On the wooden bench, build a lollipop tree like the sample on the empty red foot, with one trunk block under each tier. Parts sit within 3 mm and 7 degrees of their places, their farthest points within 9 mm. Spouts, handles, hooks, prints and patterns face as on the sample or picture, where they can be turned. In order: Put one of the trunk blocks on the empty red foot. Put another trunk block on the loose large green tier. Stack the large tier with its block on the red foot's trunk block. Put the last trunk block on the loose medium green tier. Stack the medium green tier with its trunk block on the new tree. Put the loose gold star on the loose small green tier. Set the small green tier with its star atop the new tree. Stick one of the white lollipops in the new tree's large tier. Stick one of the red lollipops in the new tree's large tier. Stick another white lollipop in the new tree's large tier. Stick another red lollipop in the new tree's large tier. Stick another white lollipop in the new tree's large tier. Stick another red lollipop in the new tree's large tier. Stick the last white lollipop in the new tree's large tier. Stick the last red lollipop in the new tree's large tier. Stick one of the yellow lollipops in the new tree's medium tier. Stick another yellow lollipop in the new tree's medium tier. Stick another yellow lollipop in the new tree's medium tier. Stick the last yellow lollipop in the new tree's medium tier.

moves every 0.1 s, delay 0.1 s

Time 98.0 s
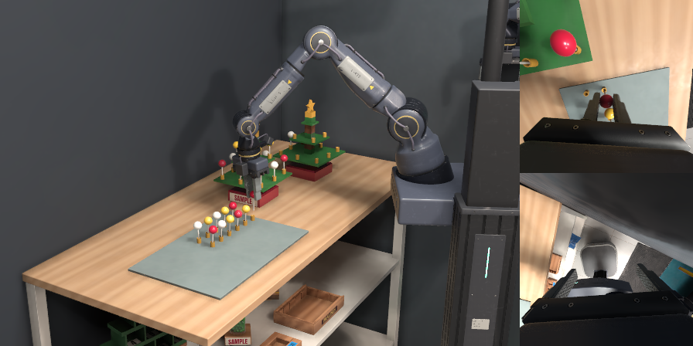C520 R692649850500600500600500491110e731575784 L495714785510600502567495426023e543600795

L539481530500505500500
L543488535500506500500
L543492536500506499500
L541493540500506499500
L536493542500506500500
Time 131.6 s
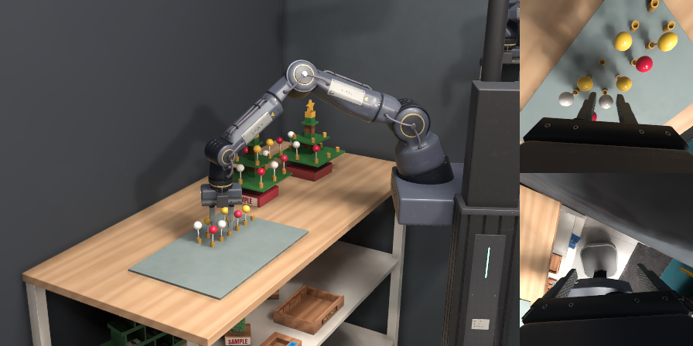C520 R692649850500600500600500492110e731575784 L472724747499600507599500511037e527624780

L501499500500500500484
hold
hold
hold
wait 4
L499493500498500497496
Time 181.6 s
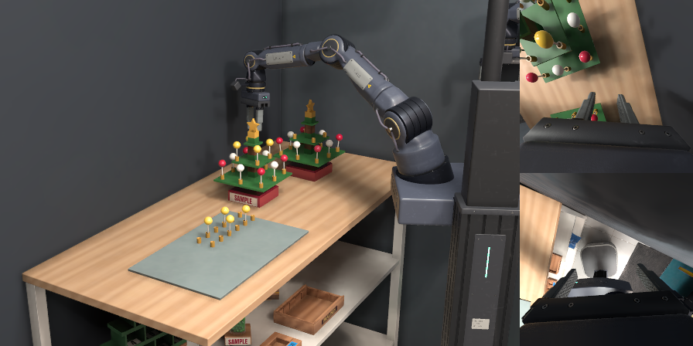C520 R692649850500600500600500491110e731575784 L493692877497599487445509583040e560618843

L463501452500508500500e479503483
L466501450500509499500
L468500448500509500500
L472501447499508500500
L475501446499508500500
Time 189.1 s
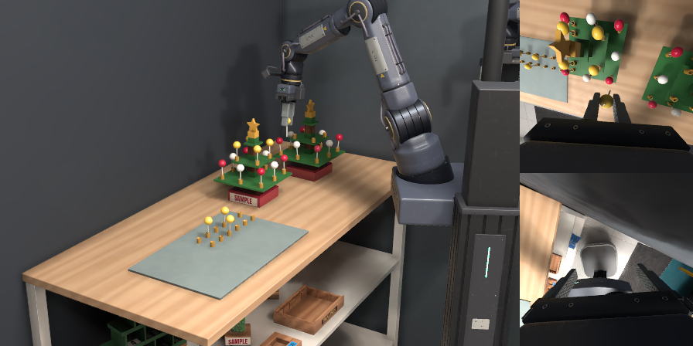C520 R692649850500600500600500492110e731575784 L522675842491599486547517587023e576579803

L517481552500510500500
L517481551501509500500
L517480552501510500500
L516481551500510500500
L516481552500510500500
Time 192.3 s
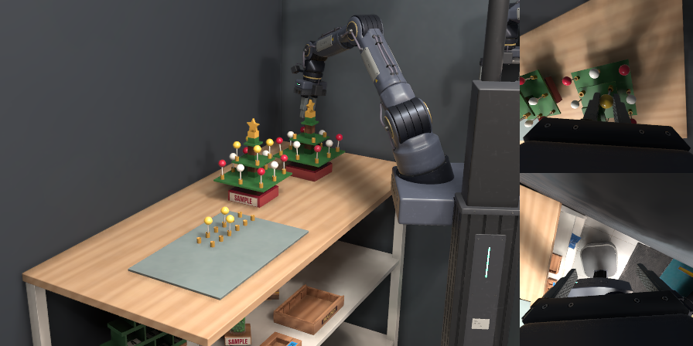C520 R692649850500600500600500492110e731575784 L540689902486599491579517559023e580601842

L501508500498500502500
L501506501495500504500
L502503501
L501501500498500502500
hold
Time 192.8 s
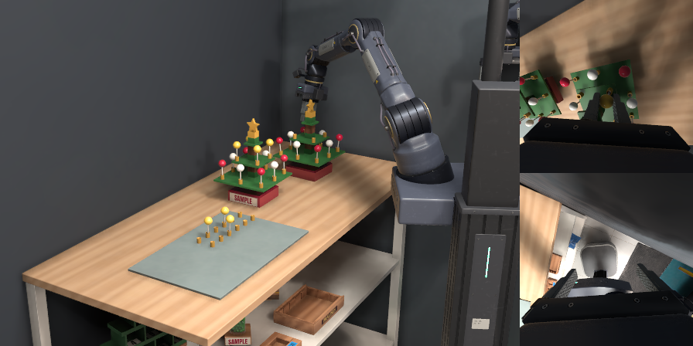C520 R692649850500600500600500492110e731575784 L540692902482597486578523558023e581604845

hold
hold
L500499499500500500514
hold
hold
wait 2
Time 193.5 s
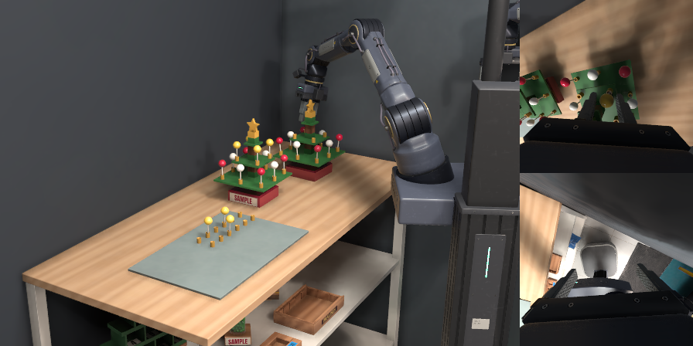C520 R692649850500600500600500491110e731575784 L540693902482597486578523558037e582604845

hold
L502494499
L503486500
L501473500
L497460497501499500500
L487456490501497500500
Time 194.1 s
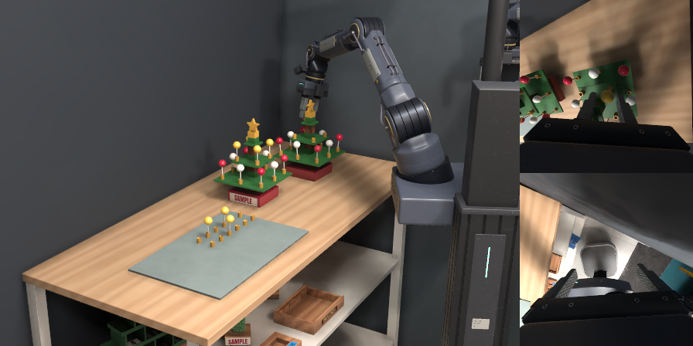C520 R692649850500600500600500491110e731575784 L541688903482597486578523557037e582602844

L475464481501495500500
L464480473502494500500
L458495468502492500500
L455505465503491500500
L455510465503491500500
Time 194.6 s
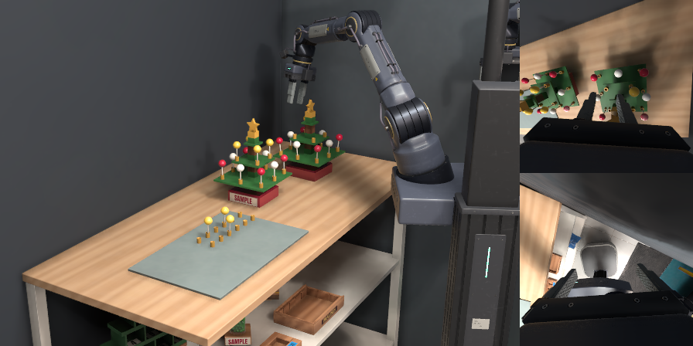C520 R692649850500600500600500492110e731575784 L527673893483598487573521565037e577596836

L456510465503491500500
L456511464502490500500
L458510463503491501500
L459510462503491501500
L459510460503491501500
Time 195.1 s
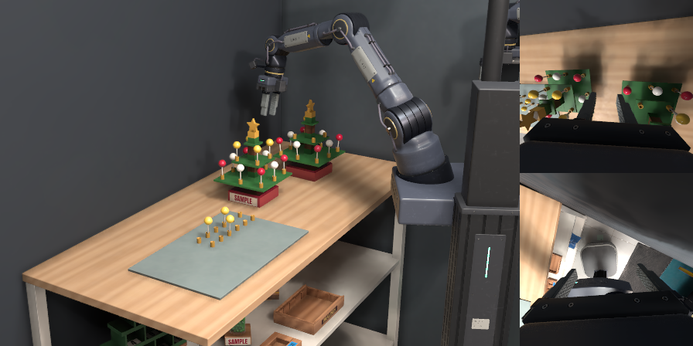C520 R692649850500600500600500491110e731575784 L504679876485598489561518577037e566598830

L460511460503491500500
L462511459503491500500
L464511458503491500500
L466511457502491501500
L467511454502490501500
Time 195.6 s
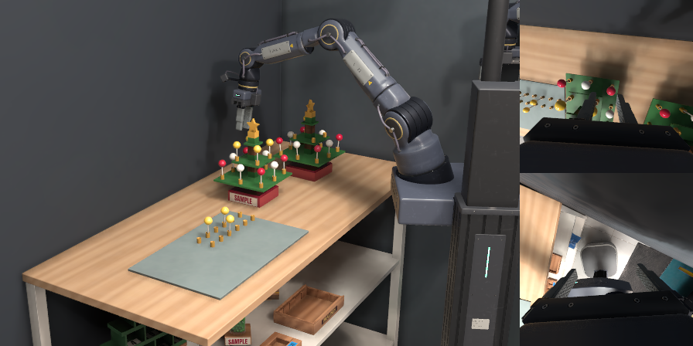C520 R692649850500600500600500492110e731575784 L483685855487599492548514587037e556601824

L469510453503490501500
L471510450503491500500
L477511450503491500500
L480511448503491500500
L484511446503491501500
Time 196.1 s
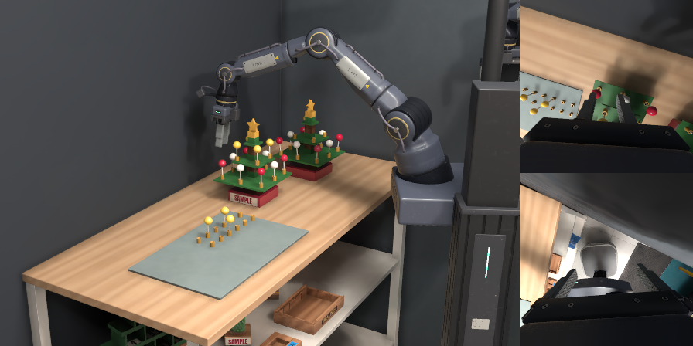C520 R692649850500600500600500492110e731575784 L467692831488599494533510594037e546606816

L488510445503491501500
L495510444502491501500
L501510442502491500500
L508509444503491500500
L513508444503490500500
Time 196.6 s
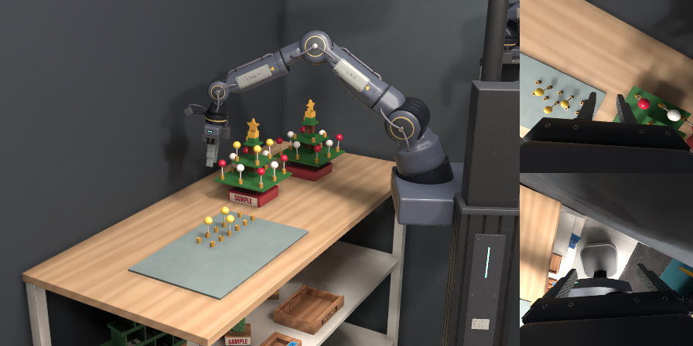C520 R692649850500600500600500491110e731575784 L462698804488599497517505598037e540607806

L518509447503491500500
L521513448502492500500
L520521455502494500500
L517530464501495500500
L511531476
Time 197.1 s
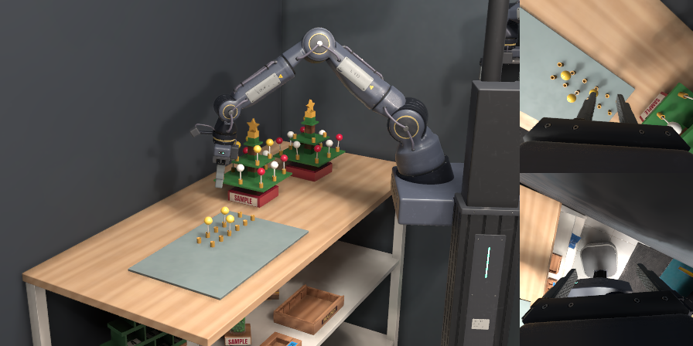C520 R692649850500600500600500491110e731575784 L470705777488599500502501600037e540604795

L506524490
L502513496500500501500
hold
L501500500
hold
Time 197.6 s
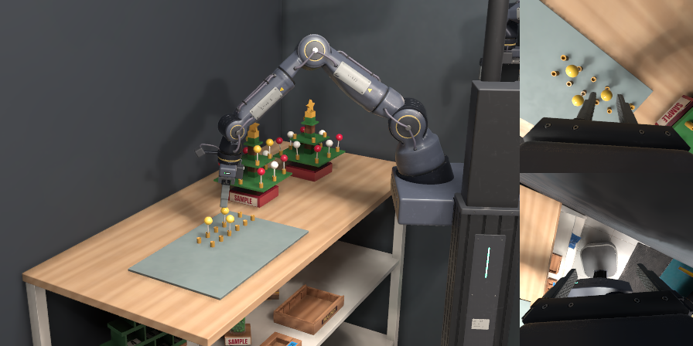C520 R692649850500600500600500492110e731575784 L472715771488599500500500600037e537608792

hold
hold
hold
L501499500
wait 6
L501514499
L501526499
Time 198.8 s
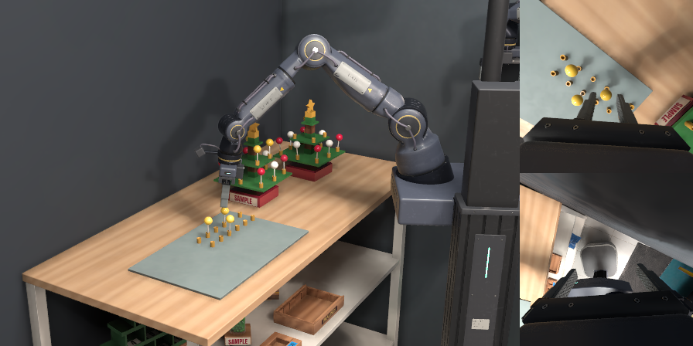C520 R692649850500600500600500492110e731575784 L473715771488599500500500600037e537608792

L502525499
L501513499500499500500
hold
hold
hold
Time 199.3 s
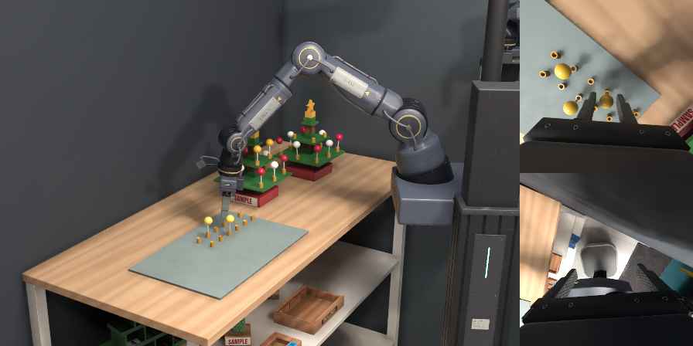C520 R692649850500600500600500492110e731575784 L473724771488599500499500600037e533613792

L501499500500500500484
hold
hold
hold
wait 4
L500493499498500497496
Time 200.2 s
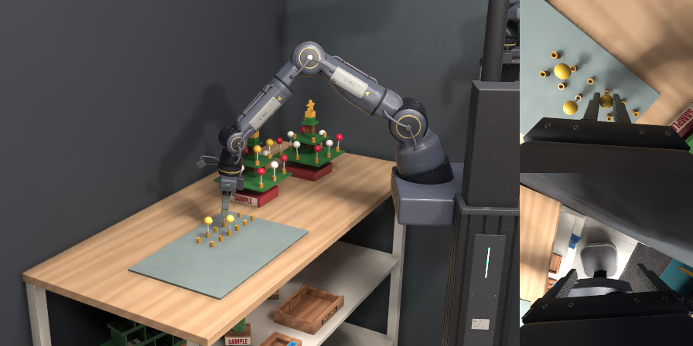C520 R692649850500600500600500492110e731575784 L473724771488599500499500600023e533613792

L499486500497500494509e500503512
L500480501
L505479503
L518475510
L531474520
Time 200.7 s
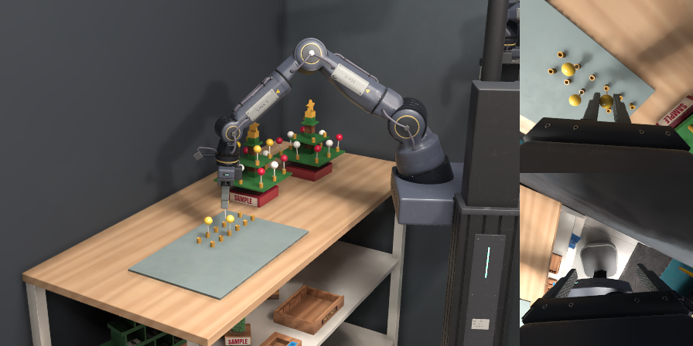C520 R692649850500600500600500492110e731575784 L474716772493600497499503600023e535611795

L542477528
L547483531
L548487532
L547487534
L546487536
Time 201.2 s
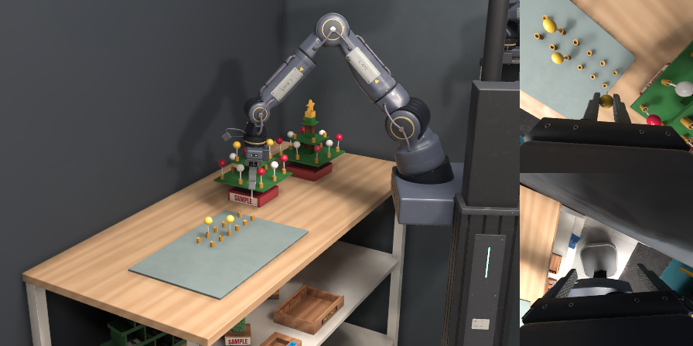C520 R692649850500600500600500491110e731575784 L495707787493600497499503600023e550594800

L544487536
L544487539
L542487540
L539487542
L538486543500500499500
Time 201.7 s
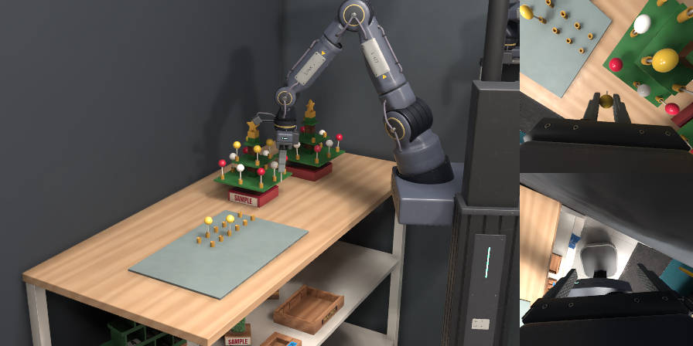C520 R692649850500600500600500491110e731575784 L517701807493600497499503600023e567581798

L536486545
L534487547
L532487549
L529487549
L528486551
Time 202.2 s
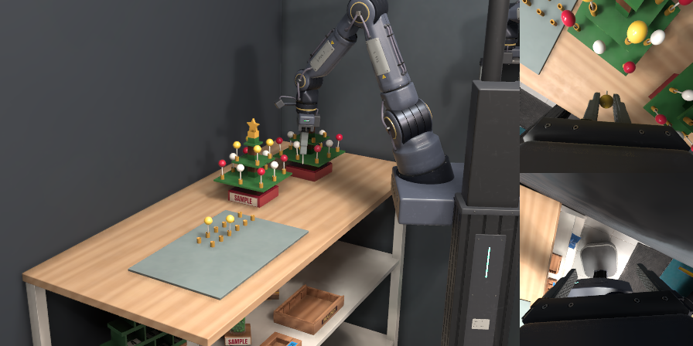C520 R692649850500600500600500492110e731575784 L535694830494600497500503600023e575577795

L526487551
L523487551500500500500
L521488552
L520487555
L518488555
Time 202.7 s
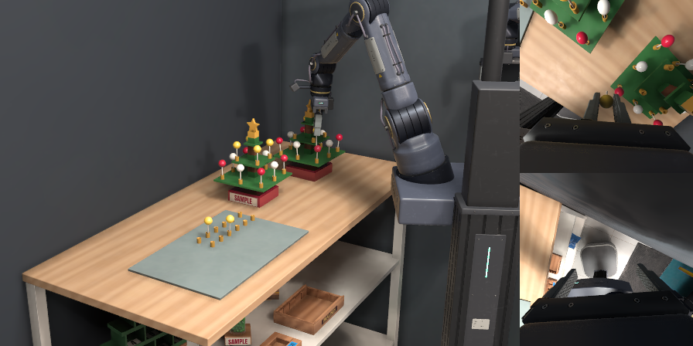C520 R692649850500600500600500492110e731575784 L547688857494600496499504600023e577579804

L515488555
L513490553
L512494552
L511500546
L507507530
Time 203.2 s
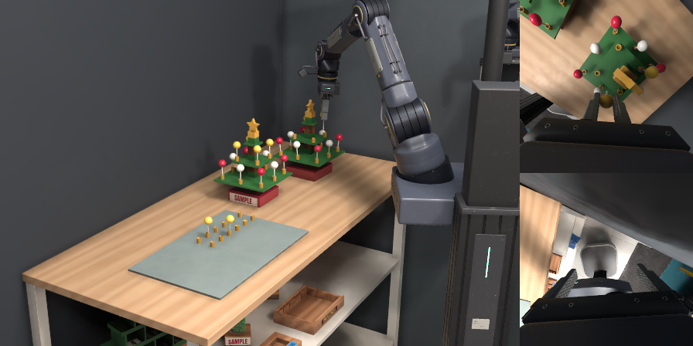C520 R692649850500600500600500491110e731575784 L554684885494600496499504600023e581585822

L503510515
L500507504
hold
hold
hold
hold
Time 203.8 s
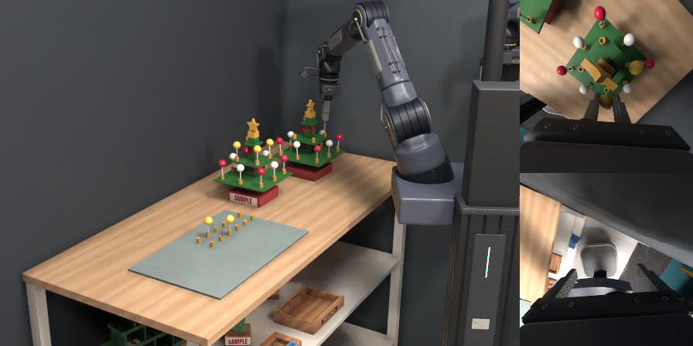C520 R692649850500600500600500492110e731575784 L556687892494600497499503600023e582589829

L500500498
hold
L500499498
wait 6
L501502499500500501500
L502506499
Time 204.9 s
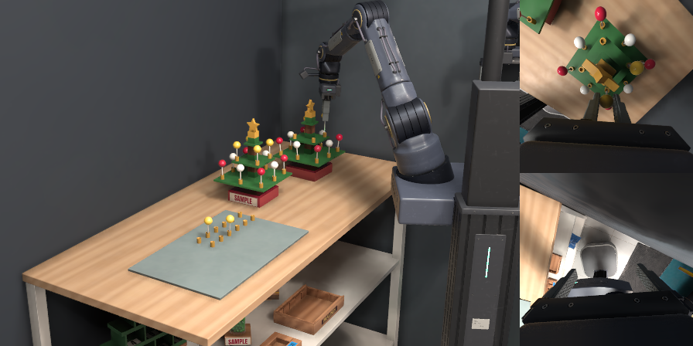C520 R692649850500600500600500492110e731575784 L556687891494600497499503600023e582589829

L502509499500500501500
L501509499500500501500
L501508498502500504500
L502506497504500506500
L502503497
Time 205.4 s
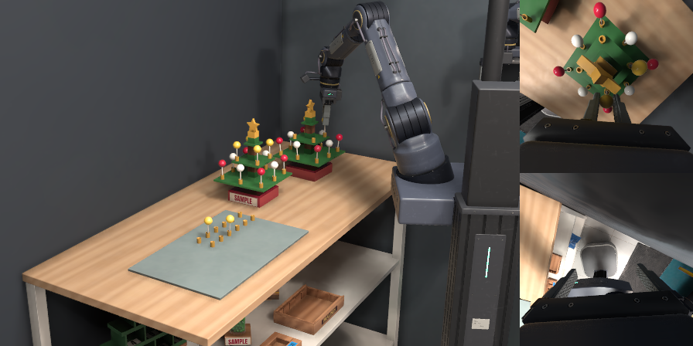C520 R692649850500600500600500491110e731575784 L556691891491600497499503600023e583590831

hold
L500500499
hold
hold
hold
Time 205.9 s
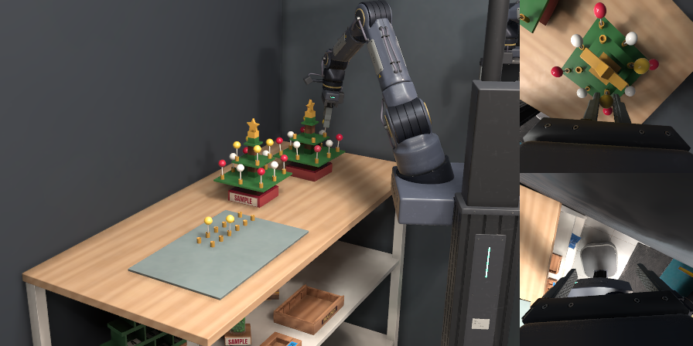C520 R692649850500600500600500492110e731575784 L556692891487599500499500600023e584589830

hold
L500499499501500500514
hold
hold
hold
hold
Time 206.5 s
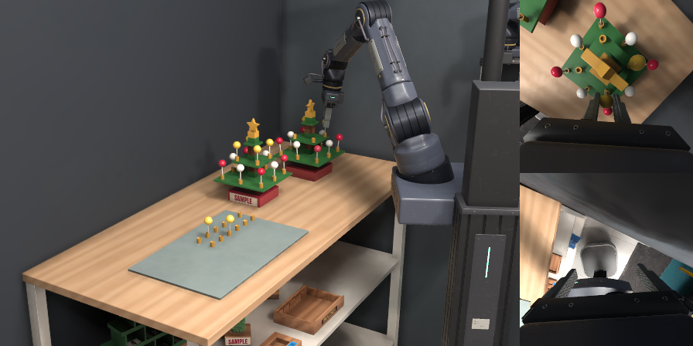C520 R692649850500600500600500492110e731575784 L556692891487599501499499600023e584588830

hold
L501495499
L501487499
L499475496
L495463491
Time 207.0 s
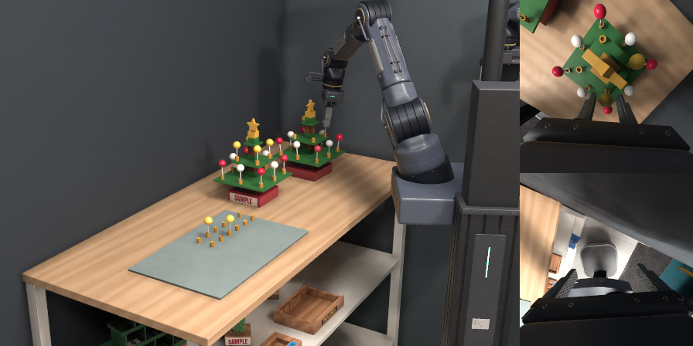C520 R692649850500600500600500491110e731575784 L557690891487599501499499600037e584588829

L489463480
L482474467
L476489456
L473501452
L472508450
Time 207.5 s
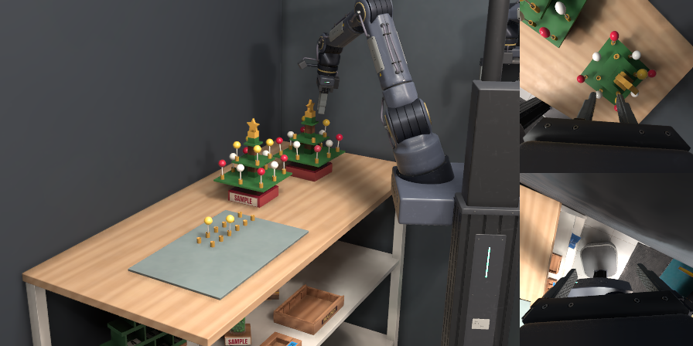C520 R692649850500600500600500492110e731575784 L549677879487599501499499600037e581581814

L473510451
L472510450
L473510450
L472510449499500500500
L473509450
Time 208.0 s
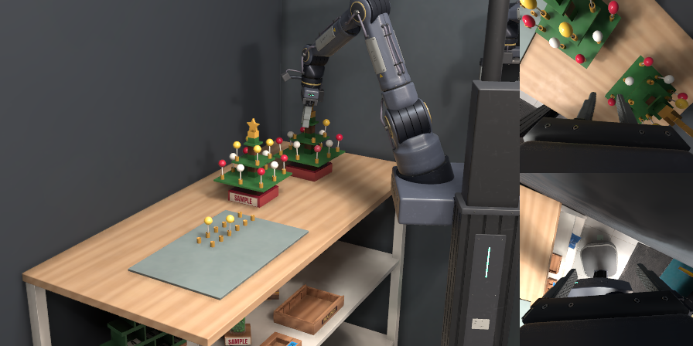C520 R692649850500600500600500491110e731575784 L535682854487599501499499600037e577578800

L473509452
L473510451
L473510451
L473510450
L473510451
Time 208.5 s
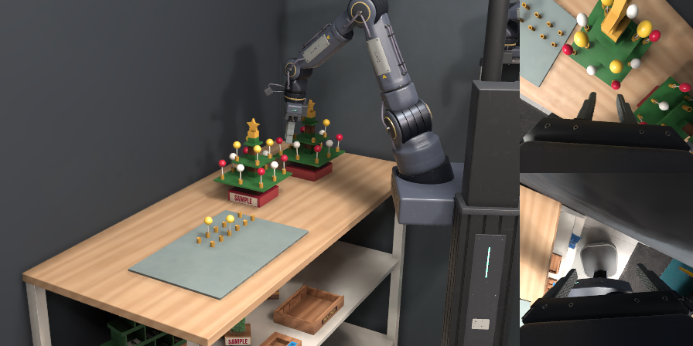C520 R692649850500600500600500491110e731575784 L520687829488599500499500600037e575577794

L472510450
L472509451
L472509450500500500500
L473510451
L473510450
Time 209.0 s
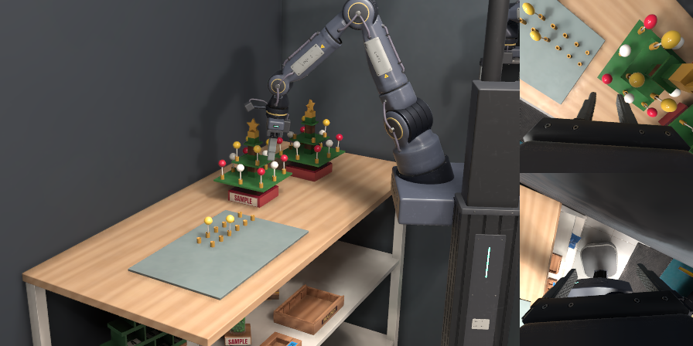C520 R692649850500600500600500491110e731575784 L506692805488599500499500600037e569580797

L473510451
L472510450
L472510450
L473510450
L474512451
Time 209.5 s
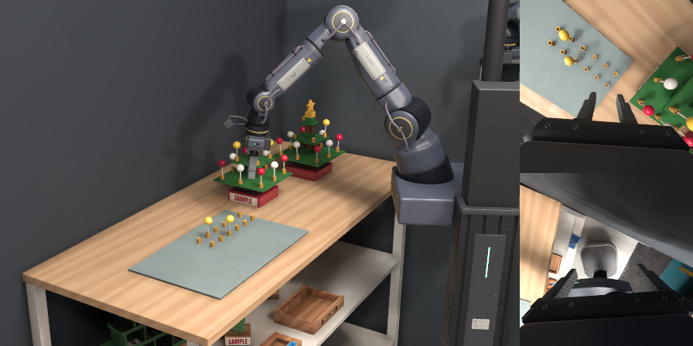C520 R692649850500600500600500491110e731575784 L491698780488599500499500600037e555589798

L474516452
L477522458
L483529468
L490530480
L495523491
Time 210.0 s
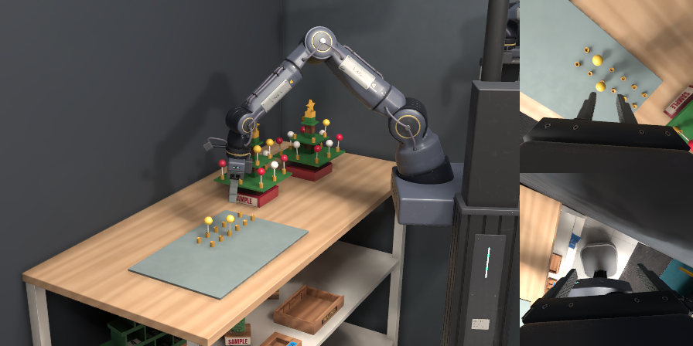C520 R692649850500600500600500491110e731575784 L478709758488599500499500600037e539604792

L499513497
hold
hold
hold
hold
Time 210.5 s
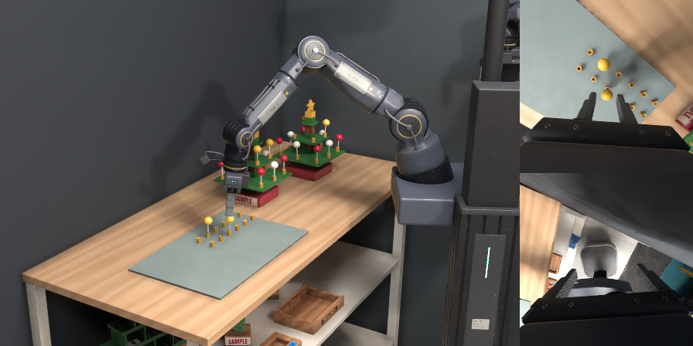C520 R692649850500600500600500491110e731575784 L477715756488599500499500600037e535609790

hold
L501499501
hold
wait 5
L501513500
L501526499
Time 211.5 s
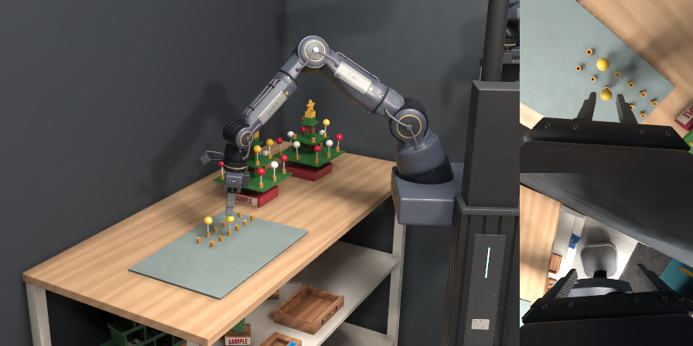C520 R692649850500600500600500492110e731575784 L477715756488599500499500600037e535609790

L501526499
L501513499500500500500
L501503500
hold
hold
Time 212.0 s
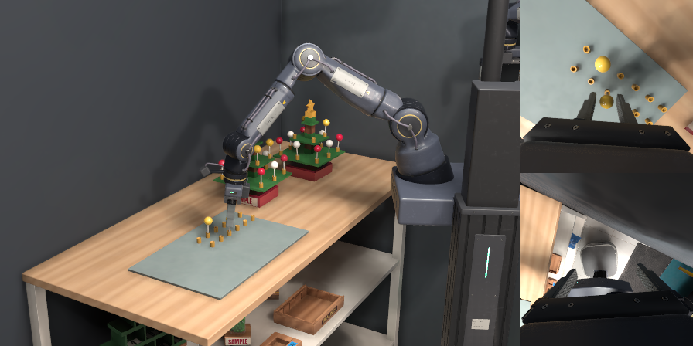C520 R692649850500600500600500492110e731575784 L477724756488599500499500600037e532614789

L501499500500500500484
hold
hold
hold
hold
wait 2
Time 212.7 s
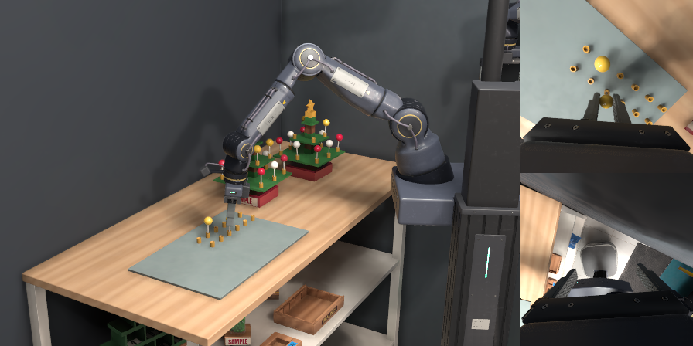C520 R692649850500600500600500491110e731575784 L477724756488599500499500600023e532614789

hold
L500493500498500497496
L499486501496500494509
L499481501497500495500
L502478502
L510470509500503500500
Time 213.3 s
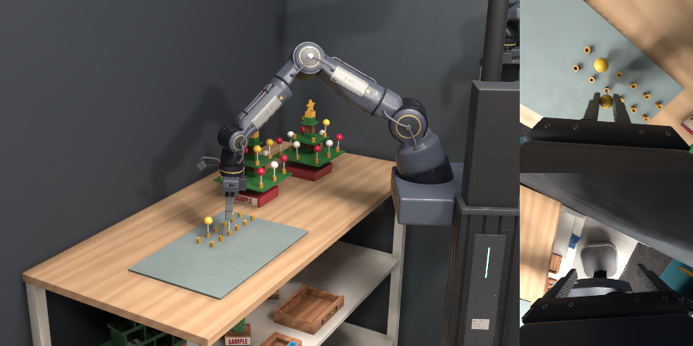C520 R692649850500600500600500492110e731575784 L477719757494600496500504600023e533614792

L520464519500507500500
L529467531500511500500
L535478538500514500500
L537486543500516499500
L536490545500516499500
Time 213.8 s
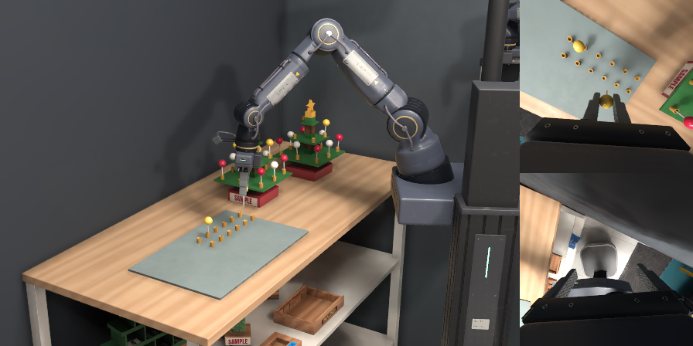C520 R692649850500600500600500491110e731575784 L489705770493600497516504599023e545598797

L534491547500516499500
L532491548500516500500
L531490550501517500500
L530490550501516500500
L528490549500516500500
